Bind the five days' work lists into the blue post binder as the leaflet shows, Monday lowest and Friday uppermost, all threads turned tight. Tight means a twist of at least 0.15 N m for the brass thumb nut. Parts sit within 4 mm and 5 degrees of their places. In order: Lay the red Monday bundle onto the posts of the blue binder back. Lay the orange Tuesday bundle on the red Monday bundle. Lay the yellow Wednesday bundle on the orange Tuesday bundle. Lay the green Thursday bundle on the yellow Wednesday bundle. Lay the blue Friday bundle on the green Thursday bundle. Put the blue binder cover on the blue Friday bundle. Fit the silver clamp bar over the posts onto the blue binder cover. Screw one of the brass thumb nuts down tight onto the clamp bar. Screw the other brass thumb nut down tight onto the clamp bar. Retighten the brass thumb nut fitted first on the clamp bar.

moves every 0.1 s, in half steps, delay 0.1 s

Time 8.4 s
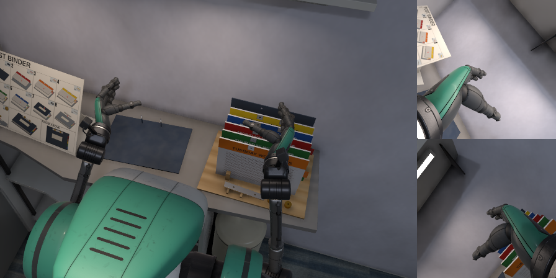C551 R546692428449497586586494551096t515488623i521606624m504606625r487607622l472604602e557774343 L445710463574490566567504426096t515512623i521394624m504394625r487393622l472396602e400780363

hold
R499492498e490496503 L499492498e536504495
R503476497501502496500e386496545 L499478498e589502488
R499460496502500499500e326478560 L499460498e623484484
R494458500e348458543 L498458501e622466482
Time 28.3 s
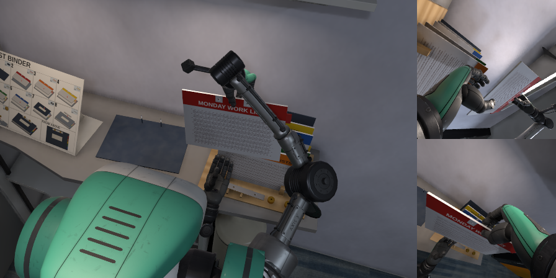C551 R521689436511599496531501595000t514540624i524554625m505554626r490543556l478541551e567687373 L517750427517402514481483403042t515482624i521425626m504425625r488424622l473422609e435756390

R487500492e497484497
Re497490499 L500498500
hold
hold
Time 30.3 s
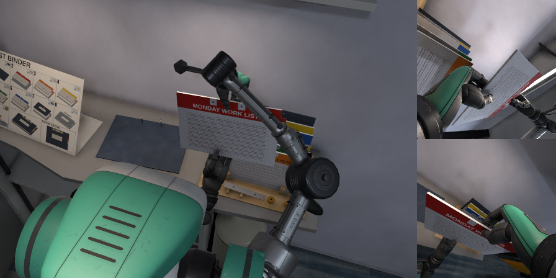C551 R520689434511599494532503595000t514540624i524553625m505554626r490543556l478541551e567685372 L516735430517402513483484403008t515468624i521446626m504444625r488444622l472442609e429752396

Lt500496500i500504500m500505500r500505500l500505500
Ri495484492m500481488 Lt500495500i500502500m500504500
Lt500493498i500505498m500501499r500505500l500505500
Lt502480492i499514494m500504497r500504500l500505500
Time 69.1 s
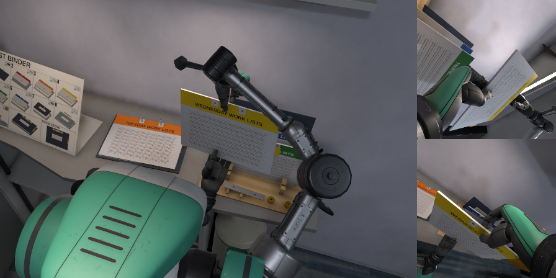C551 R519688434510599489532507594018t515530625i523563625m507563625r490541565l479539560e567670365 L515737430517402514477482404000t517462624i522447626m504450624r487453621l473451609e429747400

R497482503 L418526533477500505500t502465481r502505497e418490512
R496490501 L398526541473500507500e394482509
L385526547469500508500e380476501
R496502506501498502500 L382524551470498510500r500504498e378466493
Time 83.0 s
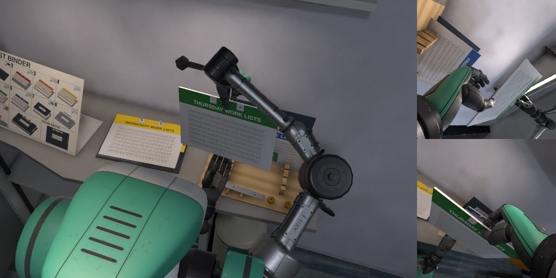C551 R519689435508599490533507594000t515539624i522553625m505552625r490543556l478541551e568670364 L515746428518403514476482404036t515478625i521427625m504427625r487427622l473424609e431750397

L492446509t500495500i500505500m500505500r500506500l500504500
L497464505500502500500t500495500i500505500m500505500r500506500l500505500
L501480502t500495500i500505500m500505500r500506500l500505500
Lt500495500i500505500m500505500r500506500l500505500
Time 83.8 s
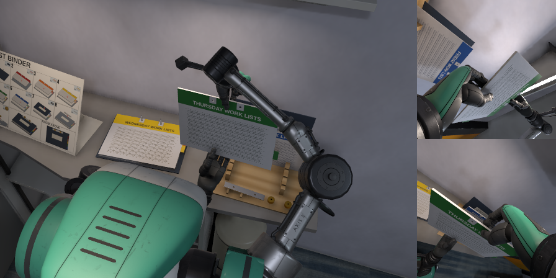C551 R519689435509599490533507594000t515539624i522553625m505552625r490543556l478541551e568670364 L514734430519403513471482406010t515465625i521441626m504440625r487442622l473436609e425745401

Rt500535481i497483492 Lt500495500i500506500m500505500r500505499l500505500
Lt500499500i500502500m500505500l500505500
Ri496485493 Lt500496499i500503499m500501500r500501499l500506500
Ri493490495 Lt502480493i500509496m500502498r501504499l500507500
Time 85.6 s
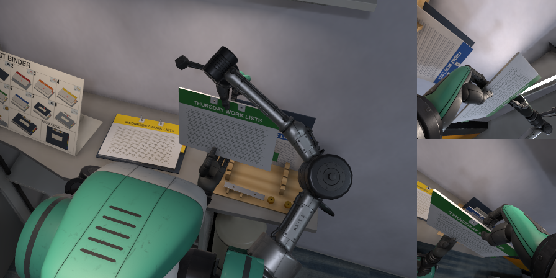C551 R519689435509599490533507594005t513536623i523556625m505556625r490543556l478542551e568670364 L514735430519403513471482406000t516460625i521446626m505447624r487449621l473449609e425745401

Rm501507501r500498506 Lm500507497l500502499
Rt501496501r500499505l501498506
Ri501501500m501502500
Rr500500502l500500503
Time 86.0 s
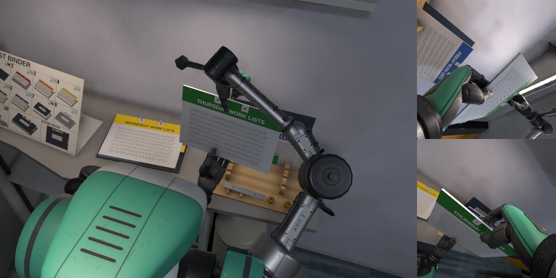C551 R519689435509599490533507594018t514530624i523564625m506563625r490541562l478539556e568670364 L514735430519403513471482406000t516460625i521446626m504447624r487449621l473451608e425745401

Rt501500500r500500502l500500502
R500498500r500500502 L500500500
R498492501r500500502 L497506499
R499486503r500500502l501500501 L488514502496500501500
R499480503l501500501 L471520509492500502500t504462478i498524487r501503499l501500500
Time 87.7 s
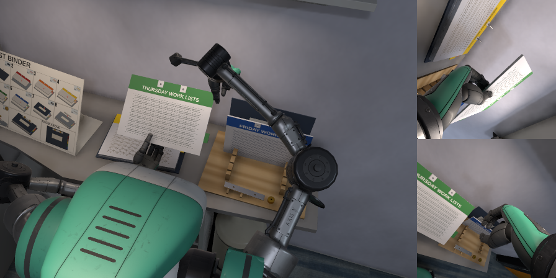C551 R512698452507600496523502597018t515530624i524563625m506563625r490540566l479539559e560675373 L456753456534432565485428432000t516460624i520446625m504447624r488449621l474451608e368725388

R465590581513482506500 L430544531454496515500
R469596573514482506500 L447550525449496517500
R476598562514482506500e495554518 L458550520449496517500
R480590548512484505500e499546515 L466546517454496515500
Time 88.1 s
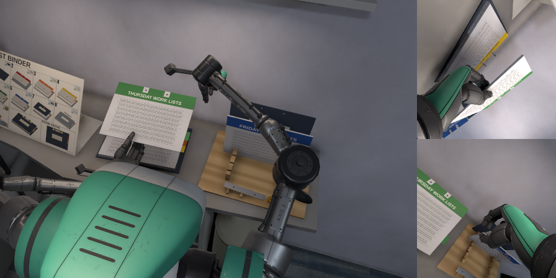C551 R504717468504600504511496599018t515530624i524563625m506563625r490540566l479539559e556686379 L442764463537461584495409460000t515460624i520446625m504447624r488449621l474451608e361717382

R488568533509488503500e501534508 L473538513464496512500
R492544520507492502500 L482526510475498508500
R495524510 L490516503485498505500
R497506503503498501500
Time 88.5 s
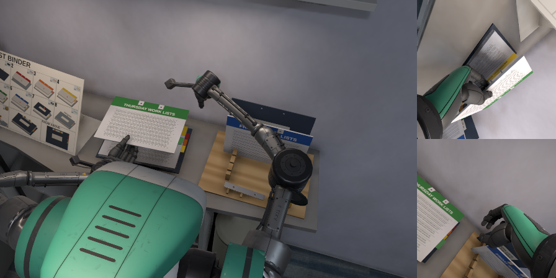C551 R502729474501600509503491600018t515530624i524563625m506563625r490540566l479539559e556691380 L438772465538483591503402481000t515460624i520446625m504447624r488449621l474451608e360715381

hold
L500498500
Li498525487m500506497r500502499l499500500
hold
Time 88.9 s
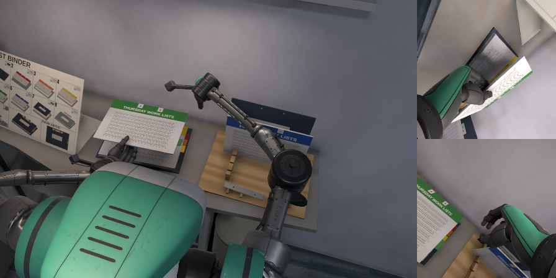C551 R501729475501599510503490599018t515530624i524563625m506563625r490540566l479539559e556691380 L437773465537486592504401484000t515460624i520446625m504447624r488449621l474451608e360714381

L500506500498500501500
L503514501496500501500
L503524503494498500500
L503528503492498501500
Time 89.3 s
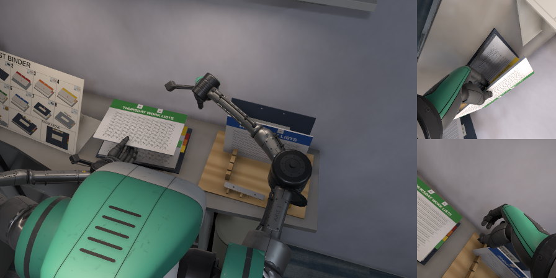C551 R501729475501599510503490599018t515530624i524563625m506563625r490540566l479539559e556691380 L437775466537489592505401486000t515460624i522446625m504447624r487448621l473451608e361715382

L501528502492498501500
L501520502494500502500
L501510502496500501500
hold
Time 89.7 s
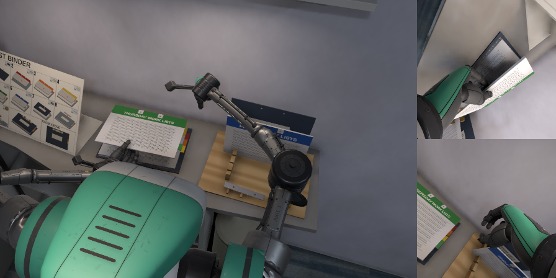C551 R501730475501600510503490599018t515530624i524563625m506563625r490540566l479539559e556691380 L437780466537494593506401492000t515460624i522446625m504447624r487448621l473451609e362716384

hold
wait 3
Lt504462479i497525487m501505498
L499496498
hold
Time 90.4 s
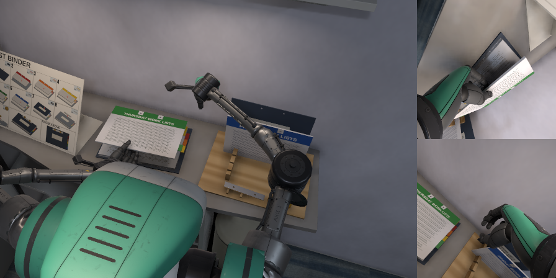C551 R501730475501600510503490599018t515530624i524563625m506563625r490540566l479539559e556691380 L437780466537495593506400492000t515460624i521446625m504446625r487448621l473451609e362716384

hold
hold
L502504499503500495500
L501510497501500491500
L501512497499500492500
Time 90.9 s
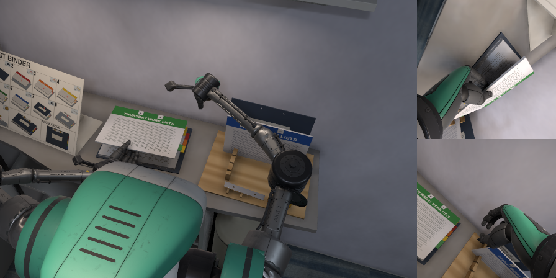C551 R501730475501599510503490599018t515530624i524563625m506563625r490540566l479539559e556691380 L438781466536494593503400492000t515460624i521446625m504446625r487448621l473450609e362716384

L500508500499500496500
L503504501497500499500
L506502500496500501500
L503498501496500501500
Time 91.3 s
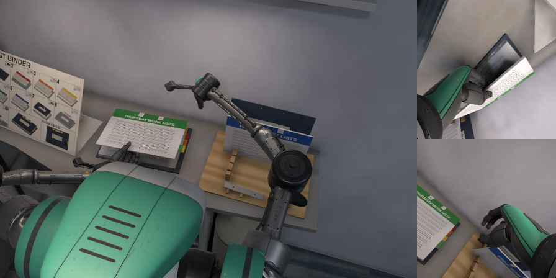C551 R501729475501599510503490599018t515530624i524563625m506563625r490540566l479539559e556691380 L438783466536496593502400495000t515460624i521446625m504446625r487448621l473450609e362717384

L499496503496500501500
L495496504
L494498500497500499500
L497498499498500501500
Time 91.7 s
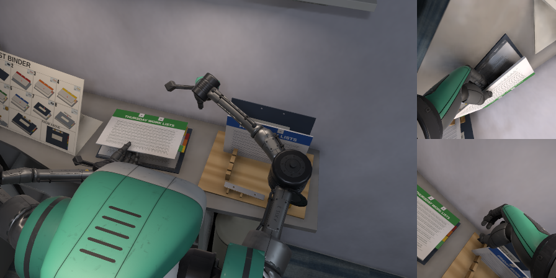C551 R501729475501599510503490599018t515530624i524563625m506563625r490540566l479539559e556691380 L437783466536498593503400497000t515460624i521446625m504446625r487448621l473450609e362716384

L501498497498500501500
L504498499498500501500
hold
hold
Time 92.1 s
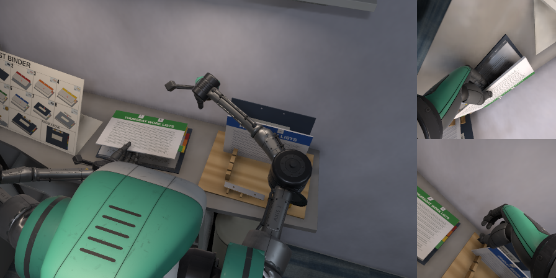C551 R501730475501600510503490599018t515530624i524563625m506563625r490540566l479539559e556691380 L438783466536500593503400499000t515460624i521446625m504446625r487448621l473450609e362716384

hold
R520500496502502499500 L501500502492500501500
R541502491504506501500 L501502504482500504500
R577506486506510500500 L503504503477500505500
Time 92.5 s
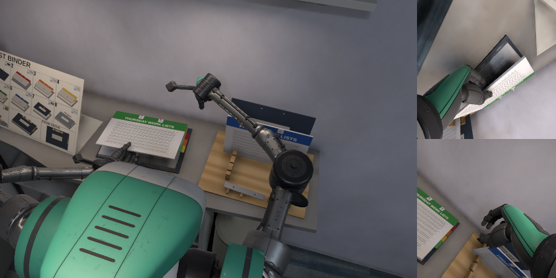C551 R503730475501599511503489599018t515530624i524563625m506563625r490540566l479539559e557692380 L437783467536504593504400503000t515460624i521446625m504446625r487448621l473450609e362715384

R605508479508512499500 L502504499477500505500
R625508477508514499500e583508446 L501504497476500504500
R629508475508516499500e578504441 L501504497478500503500e509482514
R629508475508516499500e571506439 L502504499482500502500
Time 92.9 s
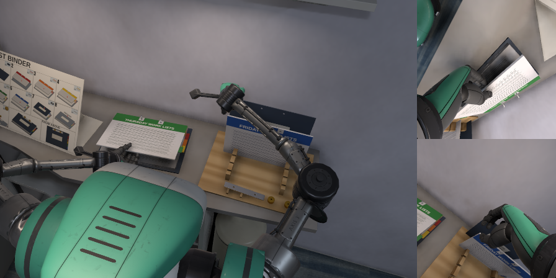C551 R524731471502599517512483598018t515530624i524563625m506563625r490540566l479539559e571693372 L438785467536521591507402519000t515460624i521447625m504446625r487447622l472448609e363712386

R629508475510516497500e566512437 L500500500486500502500t504462479m500505498r501505498l502504499
R626510474510516497500e558512437
R619512477508516498500
R591506483506512500500
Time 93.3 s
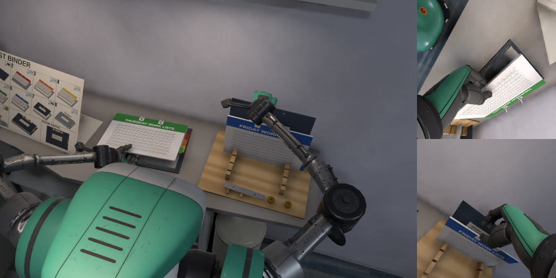C551 R553733466506597523524476594018t515530624i524563625m506563625r490540566l479539559e586696357 L438786466536528589510404526000t515460624i521447625m504446625r487447622l472447610e364710388

R561506487504508501500 Ll503506498
R530500495
hold
hold
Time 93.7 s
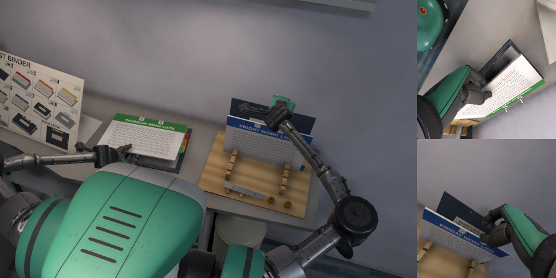C551 R561734465506597525527474593018t515530624i524563625m506563625r490540566l479539559e589697352 L438786466536528589510404526000t515460624i521447625m504446625r487447622l473447610e364710388

hold
L500500500
hold
L500502500
hold
L500502500
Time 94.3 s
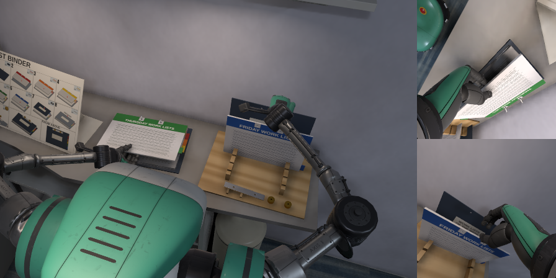C551 R561734465507597525527474593018t515530624i524563625m506563625r490540566l479539559e589697352 L438786466536528589510404526000t515460624i521447625m504446625r487447622l473447610e365710388

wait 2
Lm500504499l503507497
Rt500502500i499500500m500499500 L501500502494498500500t502480492i499513494m500502499r500503499l502503499
Rt501511497i499495499m500495498r500500498l500500499 L501500502488498502500t500499500i500501500m500500499r500501500l500499500
Rt500502500i500499500m500499500r501500500l500500501 L501498502479500507500t500501500i500499500m500499500r500499500
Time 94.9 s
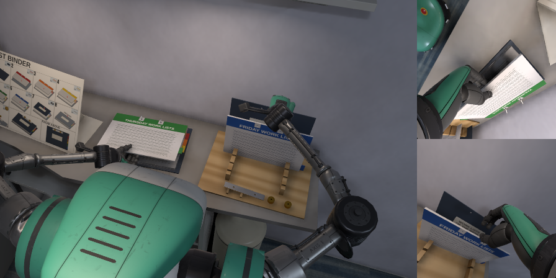C551 R561734465507597525527474593013t515534624i523562625m506562625r490540566l479539559e589697353 L438786466535531588510405529001t515462625i522447626m504446625r487446622l473446610e365710389

Rt501510497i499495499m500495498r500500499l500500499 L501498502472500511500t500501500i499498500m500498500r500498500l500499500
R500504500t499495501i500501500m500501501r500500501l500500501 L501496502466500513500t500501499i500498499m500498500r500497499l500498500
R500512500t500503500i500498500m500498500r499500500l500500499 L502498499464500514500t500501499i500497500m500497500r500497500l500498500
R500526500499500498500t499494502i501502501m500502501r500500501l500500501 L501498497464500514500t500505499i500494500m500495500r500494500l501493499
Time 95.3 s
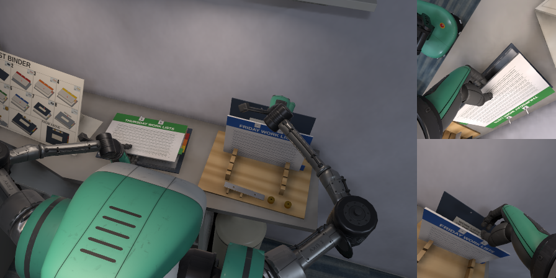C551 R561734465507597525527474593008t515537623i523560624m506560624r490540565l479539559e589697353 L437787466533548581517412545005t515464625i521444625m504444625r487444622l472442611e368708392

R498540501t500496501 L500500494465500515500i500496500m500497500l501494498
R497546499 L499498490470500512500t500502500m500498500r500497499l499493499
R497540499 L498500482478500509500l499498499
R499532498 L496500476485500505500t501499500i499501500l499501500
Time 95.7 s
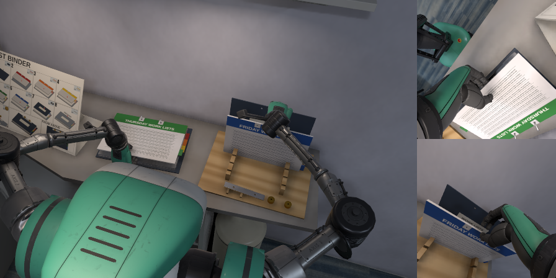C551 R561742465507597525527474593013t515533624i524561625m506561625r490540566l478539560e589700353 L437788464528568568524426563014t515468624i522439625m504440625r487438622l473434609e373706397

R499524498e500502500 L495498470490500503500r501501500l500503500
R499520498 L492490469500500500500t500499500r500501500
R500512500 L492476469511500496500
R500508500 L492464469522500491500
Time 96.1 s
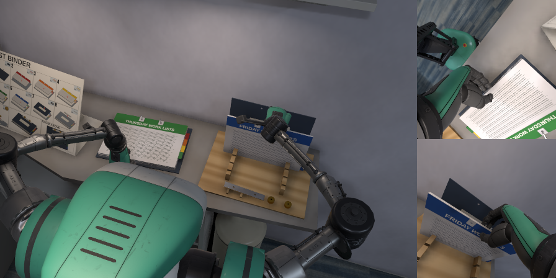C551 R561747465507597525527474593014t515532624i524561625m506561625r490540566l478539560e589701353 L436787458527571566525429566012t515467624i521440625m504439625r487439621l473437609e372705397

L491452467530500488500
L492454469528500489500
L496462474524500490500
L498476486515500493500
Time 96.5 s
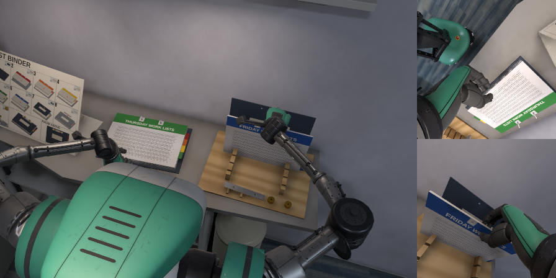C551 R561748465507597525527474593014t515532624i524561625m506561625r490540566l478539560e589702353 L435777452532554578519416550012t515467624i521440625m504440625r487439621l473437609e361705384

L500488494508500498500
hold
hold
hold
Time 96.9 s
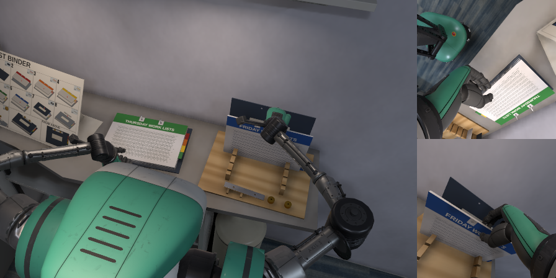C551 R561748465507597525527474593014t515532624i524561625m506561625r490540566l478539560e589702353 L435775451532551580518414547012t515467624i521440625m504440625r487439621l473437609e360705383

Rt500503500i500497500m500498500 L507498496506500498500t500503500i500497500m500497500r500497500l500497500
Rt500505500i500495500m500496500 L518496492513500496500t500509500i500491500m500491500r500491500l500491500
Ri500495500 L539492485527500493500t500514500i500486500m500486500r501490500l499487500
Rt500504500i500495500m500496500 L560486479539500492500i500488500r500489500l500489500e512506517
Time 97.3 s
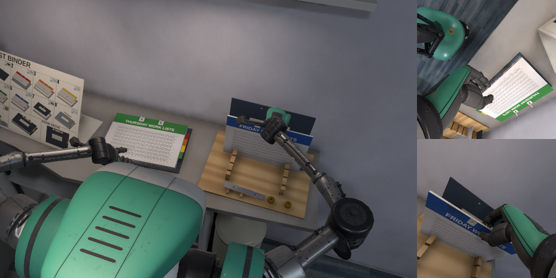C551 R561748465507597525527474593007t515536624i524558625m506558625r490540566l478539560e589702353 L437775451533545583516411542023t515472624i521434625m504434625r487434621l473431609e360705382

Rt500504500i500495500m500496500 L583482469553500487500t500507500r500492500e526516534
Rt500502500i500494500m500496500 L596476467564502484500e544528551
Ri499498499m501500500 L604476464568502482500
R500498500t501515494i497492496m500494496r500500499l501500498 L607474466569502480500
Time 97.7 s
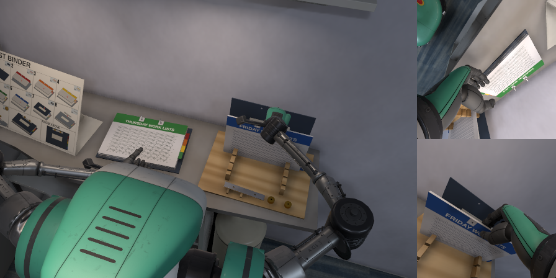C551 R561747465507597525527474593003t515537625i525554627m506555626r490540566l478539560e589702353 L454769446536508593509401506042t515481624i521425625m504425625r487424621l473423609e365708389

R500488500496500501500t503529486i496486493m499488493r500500497l501500497 L609476467569502480500
R501474502492500502500t505537479i495481490m498483490 L607474468571500479500
R501448502489500504500t505535480i495480490r500500497l501500497 L607474468572500481500e636578551
R498430501489500504500r500500497 L605474468572500481500e641570534
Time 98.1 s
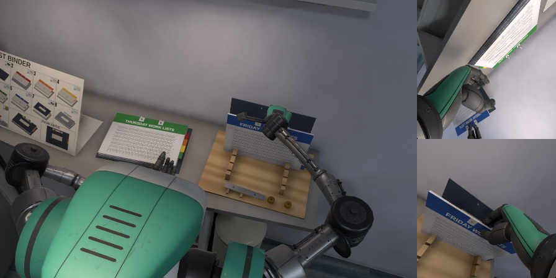C551 R561745465506598521528478594000t516540624i526553625m507554624r490540563l479539557e589701354 L475762440534460585496409459042t515482624i521425625m504425625r487424621l473423609e384722402

R498408501490500503500i493481491r500500497l500500498 L606474470570500484500e640566516
R496400499494500502500r500500497l500500498 L607474472570500482500e623574492
R487394500496500501500 L605474475568500482500e613578474
R475394500r500501497l500501498 L601472476568500484500e606570464
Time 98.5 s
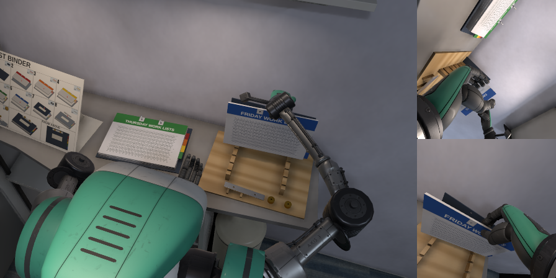C551 R560725465505599515528484595000t516540624i526553625m508554624r490540560l479539554e586692356 L499755432525418551485445418042t515482624i521425625m504425625r487424621l473423609e417740405

R453400498 L592474479561500487500e597556461
R437410493 L579478483551500490500e583544459
R421422481497500499500t505535481r499501499l500501498 L553484489534500493500e559530466
R412432469494500500500 L532490494520500498500e535516478
